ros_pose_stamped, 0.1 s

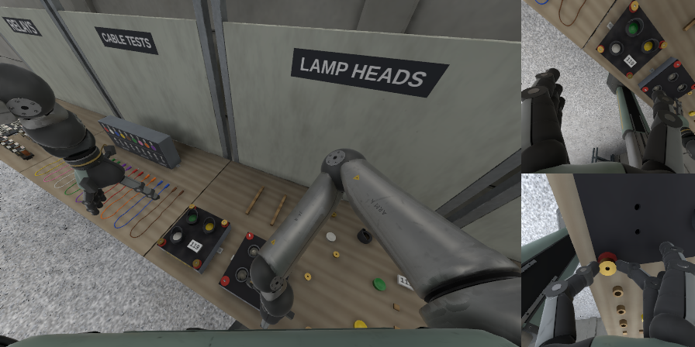R 205 -38 84, -1 0 -100, 85 -53 0, 20, tips 0 -20 144, 23 78 145, 0 17 146, -23 83 144. L 425 381 390, -1 0 -100, 17 -98 0, 126, tips 0 76 145, 23 -74 147, 0 -74 147, -23 -74 147. Base. Camera 135 1 801, 69 -1 -73, -1 -100 0
right_pose: {position: {x: 0.2047, y: -0.0383, z: 0.0844}, orientation: {x: -0.876, y: -0.482, z: 0.004, w: 0.000}}
right_gripper: {position: 0.0196}
right_thumb: {thumb_x: 0.0000, thumb_y: -0.0204, thumb_z: 0.1442}
right_index: {index_x: 0.0230, index_y: 0.0776, index_z: 0.1454}
right_middle: {middle_x: 0.0000, middle_y: 0.0169, middle_z: 0.1461}
right_ring: {ring_x: -0.0230, ring_y: 0.0832, ring_z: 0.1436}
left_pose: {position: {x: 0.4250, y: 0.3810, z: 0.3903}, orientation: {x: 0.996, y: 0.088, z: -0.003, w: 0.002}}
left_gripper: {position: 0.1261}
left_thumb: {thumb_x: 0.0000, thumb_y: 0.0757, thumb_z: 0.1449}
left_index: {index_x: 0.0230, index_y: -0.0740, index_z: 0.1466}
left_middle: {middle_x: 0.0000, middle_y: -0.0740, middle_z: 0.1466}
left_ring: {ring_x: -0.0230, ring_y: -0.0740, ring_z: 0.1466}
base: {forward: 0.0000, left: 0.0000, turn_left: 0.000}

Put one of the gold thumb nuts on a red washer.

right_pose: {position: {x: 0.2048, y: -0.0374, z: 0.0839}, orientation: {x: -0.965, y: -0.260, z: 0.000, w: -0.001}}
right_gripper: {position: 0.0049}
right_thumb: {thumb_x: 0.0000, thumb_y: -0.0081, thumb_z: 0.1397}
right_index: {index_x: 0.0230, index_y: 0.0775, index_z: 0.1455}
right_middle: {middle_x: 0.0000, middle_y: -0.0020, middle_z: 0.1383}
right_ring: {ring_x: -0.0230, ring_y: 0.0881, ring_z: 0.1400}
left_pose: {position: {x: 0.4248, y: 0.3812, z: 0.3903}, orientation: {x: 0.996, y: 0.087, z: -0.003, w: 0.002}}
